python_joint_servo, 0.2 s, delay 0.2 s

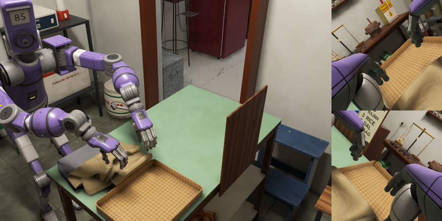R joints 110 10 -59 47 54 -52 9, 774 -34 937, 20 9 -98, 90 37 22, 64, tips 15 7 125, 21 86 125, 4 86 125, -12 87 122. L joints 121 25 -91 57 74 -41 22, 769 119 933, 21 -6 -98, -93 28 -22, 64, tips 15 -7 124, 21 -86 126, 4 -86 126, -12 -87 122. Torso joints 348. Base. Camera 1563 -568 1766, -58 61 -54, 73 69 -2
right.servo_j([1.918, 0.183, -1.030, 0.817, 0.947, -0.916, 0.163])
right.gripper.move(0.064)
right.move_thumb(0.015, 0.007, 0.125)
right.move_index(0.021, 0.086, 0.125)
right.move_middle(0.004, 0.086, 0.125)
right.move_ring(-0.012, 0.087, 0.122)
left.servo_j([2.117, 0.442, -1.586, 0.987, 1.283, -0.721, 0.388])
left.gripper.move(0.064)
left.move_thumb(0.015, -0.007, 0.124)
left.move_index(0.021, -0.086, 0.126)
left.move_middle(0.004, -0.086, 0.126)
left.move_ring(-0.012, -0.087, 0.122)
torso.move(0.348)
base.move(0.000, 0.000, 0.000)

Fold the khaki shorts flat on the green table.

right.servo_j([1.871, 0.132, -1.061, 0.740, 0.868, -0.842, 0.240])
left.servo_j([2.074, 0.396, -1.655, 0.940, 1.201, -0.663, 0.521])
left.move_index(0.021, -0.087, 0.126)
left.move_middle(0.004, -0.087, 0.126)
left.move_ring(-0.012, -0.086, 0.122)
torso.move(0.349)
